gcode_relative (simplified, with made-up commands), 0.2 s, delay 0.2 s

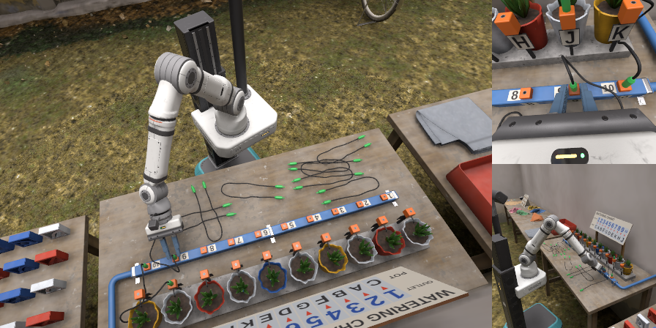R 470 -487 64, 70 -24 -67, -31 -95 0, 23. Base. Camera 802 -364 969, -45 26 -85, 56 83 -5

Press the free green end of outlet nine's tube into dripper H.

G91 G1 X-11.7 Y2.5 Z6.9 A0.2 B0.6 C0.5 S24.4
